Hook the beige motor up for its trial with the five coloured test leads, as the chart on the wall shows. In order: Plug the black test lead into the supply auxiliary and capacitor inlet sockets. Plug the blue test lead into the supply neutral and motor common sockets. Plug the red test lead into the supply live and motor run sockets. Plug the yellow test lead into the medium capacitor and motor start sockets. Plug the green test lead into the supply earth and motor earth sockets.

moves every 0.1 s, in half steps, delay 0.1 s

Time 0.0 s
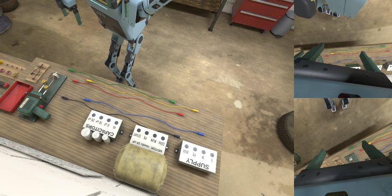C562 R403652456500600501581500441110e346611506 L472625441499600501580501440110e546591453

hold
B500501500
B500503501
B500506502
B500509504
B499512505
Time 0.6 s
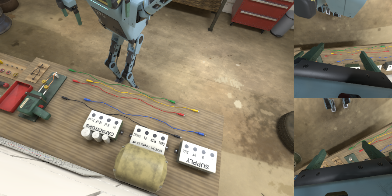C562 R404652455500600501581500441110e347611505 L473625441500600501580501441110e548591453

B499514506
B499517506
B499520507
B499522509
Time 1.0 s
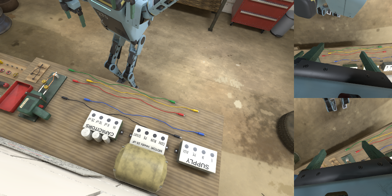C562 R410652451500600501582500442110e353611499 L480625438499600501581501442110e554591451

B499525510
B499527510
B498529511
B498531512
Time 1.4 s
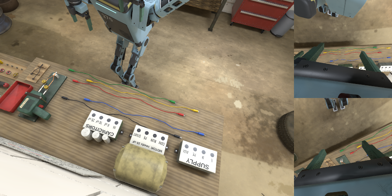C562 R422652444500600501583500445110e363611491 L492625433499600501583501444110e565591448

B498533513
B498534513
B498535514
B498536514
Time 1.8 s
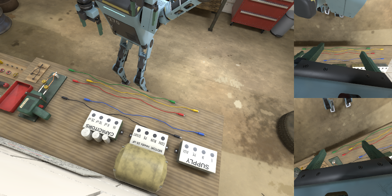C562 R437652435500600501585500448110e376611479 L508625426499600501585501448110e580591445

B498538515
B498539515
B498539515
B498539515
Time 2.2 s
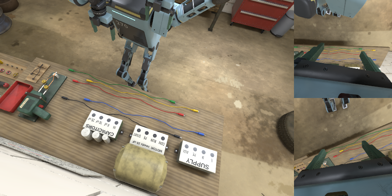C562 R455652425500600501588500452110e392611467 L526625420499600501587501451110e598591442

B498539515
B498539515
B498539515
B498538515
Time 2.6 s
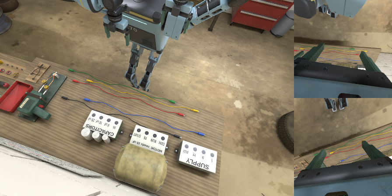C562 R475652416500600501590500456110e410611455 L546625414499600501590501456110e616591439

B498537515
B498537514
B498536514
B498534513
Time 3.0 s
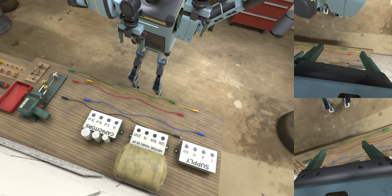C562 R494652408500600501592500460110e427611444 L565625409499600501591501460110e634591437

B498532513
B498530512
B498529511
B499527510
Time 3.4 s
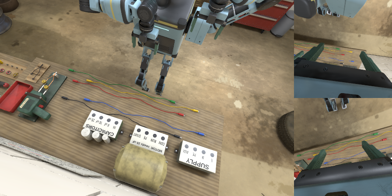C562 R511652402500600501593500464110e443611435 L582625406499600501593501463110e650591437

B499524509
B499522509
B499520508
B499517506
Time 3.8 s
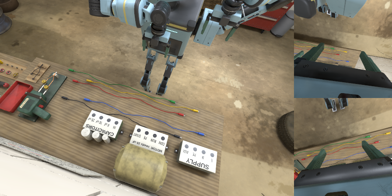C562 R524652397500600501594500466110e455611429 L595625403499600501594501466110e662591436

B499514505
B499511505
B500508504
B500505502
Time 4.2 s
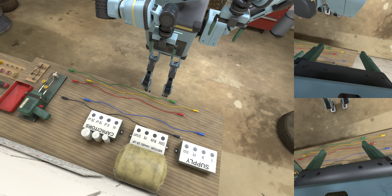C562 R532652395500600501595500468110e462611425 L602625402499600501595501468110e669591437

hold
hold
hold
hold
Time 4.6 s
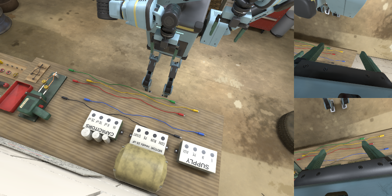C562 R533652395500600501595500468110e464611425 L604625402499600501595501468110e670591437

hold
hold
hold
L503500499500498500500
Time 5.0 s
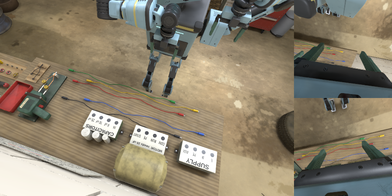C562 R533652395500600501595500468110e463611425 L604625402499600501595501468110e670591437

L506498497499496502500
L511498493500492504500
L517498491499490506500
L519500491499486506500e518516513
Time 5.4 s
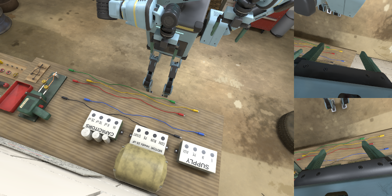C562 R533652395500600501595500468110e464611425 L605625401497600500596503472110e672593437

L523500488499484509500e519516516
L526500487498482511500e523522511
L531500486500480512500e527528509
L535504484502478513500e527532509
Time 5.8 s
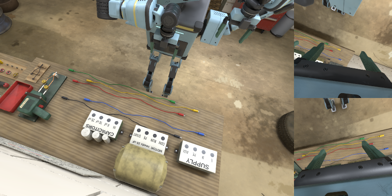C562 R533652395500600501595500468110e463611425 L611625399490599499598510484110e676597439

L537504480502478513500e530536508
L539508481501476514500e531540507
L540512479503474515500e531546507
L540516479504474516500e530550504
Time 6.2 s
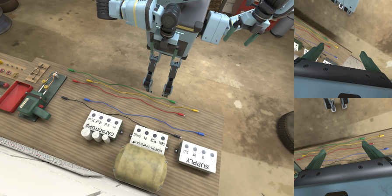C562 R533652395500600501595500468110e463611425 L619626395480598497598520502110e683605441

L539520477507474516500e529552498
L536522475509474517500e529554494
L531528474510476518500e527558490
L528532472510478518500e524562486
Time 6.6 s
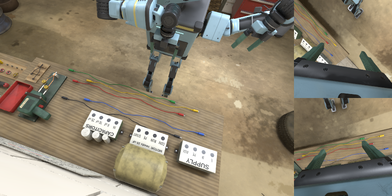C562 R533652395500600501595500468110e463611425 L628631389467594498592532523110e690617441

L523536472511478516500e519564479
L517538471514478515500e515562474
L508542467517482515500e510560467
L499544467516484512500e505556461
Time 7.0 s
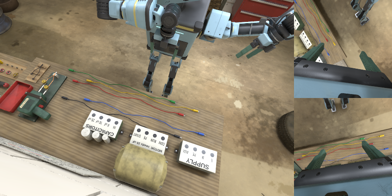C562 R533652395500600501595500468110e463611425 L632639383455589501582540541110e694631436

L490544466518486508500e500556453
L483542467518488506500e494550448
L474542466519490504500e489544445
L466540466518490501500
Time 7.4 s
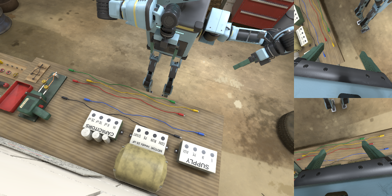C562 R533652395500600501595500468110e463611425 L630649376449586508574539555110e694643426

L459538467515492497500e478534438
Re502496501 L454534468515494495500e473522435
L448530470515494490500e470510436
L446526473513496487500e466502436
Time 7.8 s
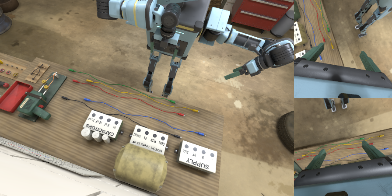C562 R533652395500600501595500468110e464611425 L621657369450585516572529563110e689650413

L444526476509496484500e465494442
L446522477507494481500e463484445
L449514479504494477500e456476444
L453514481503494476500e454472448
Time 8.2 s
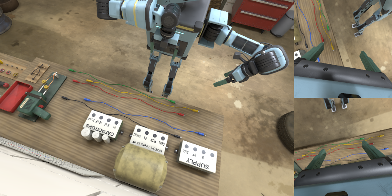C562 R533652395500600501595500468110e464611425 L608662363462590521572515568110e681648400

L456510481499492474500e456466456
L462506482495492474500e459458464
L468504483493490473500e458454468
Re499498502 L472504484491488472500e459452476
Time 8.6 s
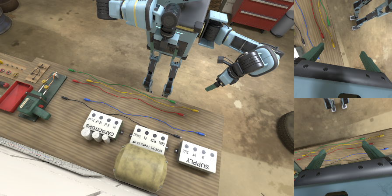C562 R533652395500600501595500468110e464611425 L599664359479596518570501572110e671641390

L478500482488488472500e462450482
L485496482488488472500e463448488
L490490482486486473500e461444491
L494490483485486475500e465450496
